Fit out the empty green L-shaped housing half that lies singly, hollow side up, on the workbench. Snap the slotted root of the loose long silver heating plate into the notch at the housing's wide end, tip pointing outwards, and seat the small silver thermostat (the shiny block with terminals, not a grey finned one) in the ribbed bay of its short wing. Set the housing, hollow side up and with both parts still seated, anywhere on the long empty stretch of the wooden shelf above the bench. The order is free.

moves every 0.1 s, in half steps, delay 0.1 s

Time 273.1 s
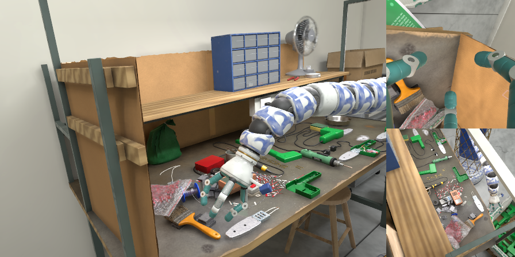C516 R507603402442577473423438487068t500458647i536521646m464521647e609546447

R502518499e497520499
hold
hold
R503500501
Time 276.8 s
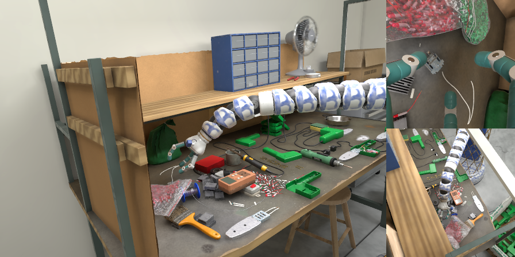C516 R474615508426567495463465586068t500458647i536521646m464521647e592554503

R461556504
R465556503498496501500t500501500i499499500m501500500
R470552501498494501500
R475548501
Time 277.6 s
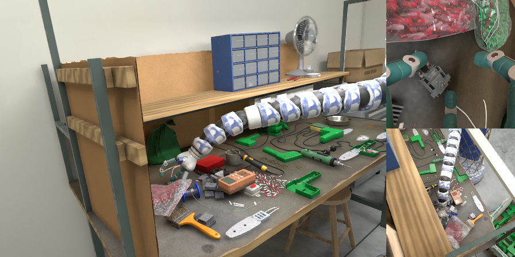C516 R463632508426567493460465585066t500459647i535520647m464521647e581566514

R502508499t500505500i496498500m504497500
Ri496498499m504497499
R506502498i499500501m501499501
Rt500502500i497498500m503499500
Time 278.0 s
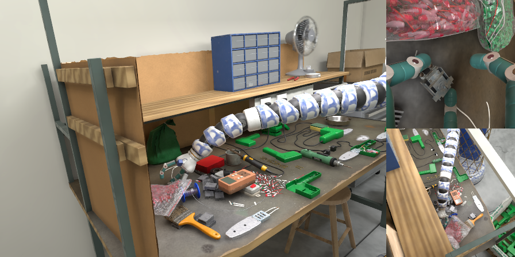C516 R463633509426567492460465585056t500464646i531518646m469518646e580569516

R506500498t500502500i499499500m501500500
Rt500503499i497498499m503498499
R504498500t500506499i493496498m507495498
Rt500509498i489494497m511493497
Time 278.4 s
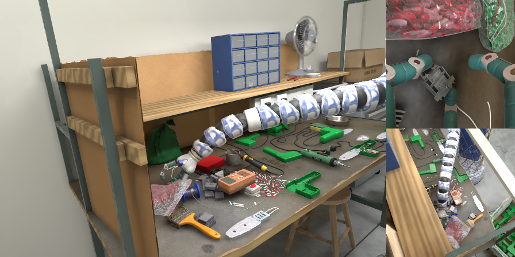C516 R463634509426567492460465585051t500466646i528516646m471517646e580569515

hold
Rt500508498i493496498m509494497
Rt500509498i495497499m507493498
Rm506492498
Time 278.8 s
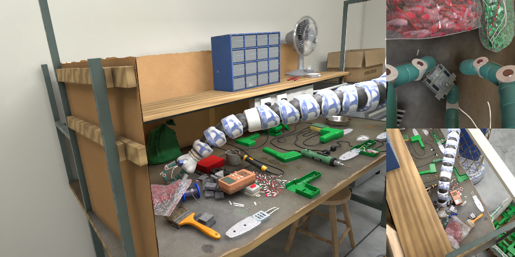C516 R463634509426567492460465585036t500470646i518510643m478516645e580570515

Rm505490498
hold
R504498499
hold
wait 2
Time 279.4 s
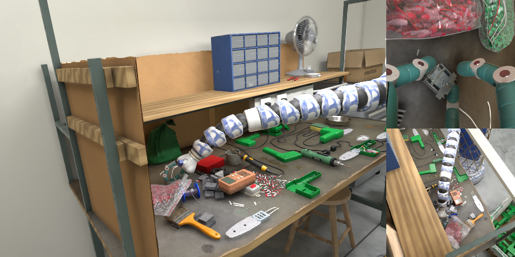C516 R463634509426567492460465585034t500471646i515509643m478516645e580570515

Rt500509497m505489497
hold
hold
R503498497m504488497
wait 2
R508480499
R513462501e509460484
R519440499e512434476
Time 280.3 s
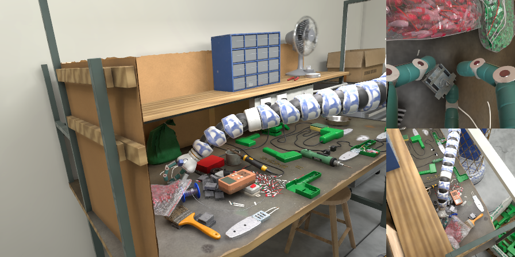C516 R464633508426567492460466585034t500470646i515509643m477515646e581569514

R527426503e516412475
R534418500
R541420495501502497500
R547426488501504497500
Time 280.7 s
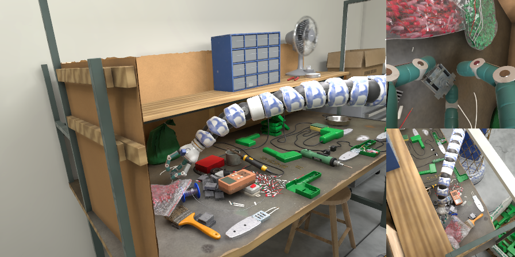C516 R468621509425566492460465585034t500470646i515509643m477515646e583556511

R549430483501506497500m504488497
R551440476500506496500
R549454466500510496500e547474445
R550472457500514494500e553504426
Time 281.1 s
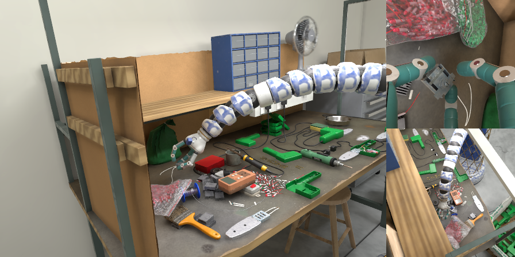C516 R475610506426567494462466586035t500470647i515509643m476514646e589540507

R549482449502518495500e551530410
R548484447502520495500
R553488439502522495500
R559486430501526497500
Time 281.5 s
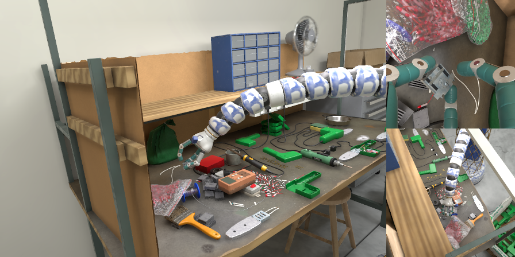C516 R483608499428569500469467589035t500470647i515509643m476514646e598542495

R565488419501528497500
R570488415501530497500
R573490412504532499500
R577494410504534499500
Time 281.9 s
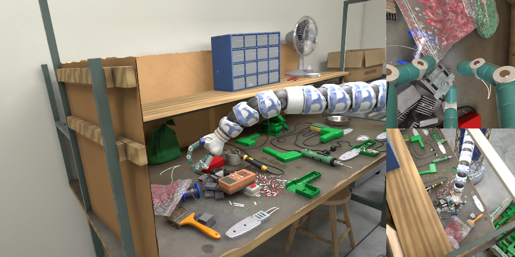C516 R492606488430570509480468593035t500470647i515509643m476514646e609551479

R584504407504536500500
R589508403503540501500
R596520400503542503500
R603538400504542505500
